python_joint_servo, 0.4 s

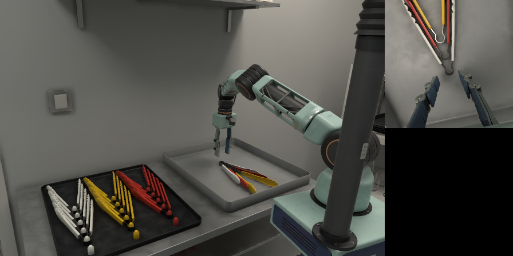R joints -18 67 -42 56 41 69 151, 690 3 79, 0 0 -100, -19 98 0, 50. Torso joints 426. Base. Camera -470 635 614, 88 -36 -31, -37 -93 3
arm.servo_j([-0.316, 1.172, -0.726, 0.972, 0.713, 1.213, 2.637])
arm.gripper.move(0.050)
torso.move(0.426)
base.move(0.000, 0.000, 0.000)

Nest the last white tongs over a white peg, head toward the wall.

arm.servo_j([-0.312, 1.231, -0.699, 0.983, 0.731, 1.140, 2.628])
